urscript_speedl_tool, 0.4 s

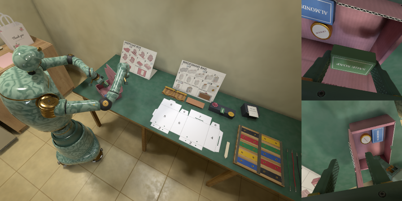R -223 874 892, -23 94 26, -77 -1 -63, 49. L -412 1008 1000, 35 89 28, -64 1 77, 70. Base. Camera 1109, 3 78 62, 100 -3 0

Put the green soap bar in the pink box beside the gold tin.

speedl(in_tool([0.000, 0.000, 0.000, 0.00, 0.00, 0.00]), a=5) # right
rq_move(140) # right
speedl(in_tool([0.016, 0.000, 0.078, 0.00, 0.01, 0.00]), a=5) # left
rq_move(100) # left
set_base([0.000, 0.000, 0.000])
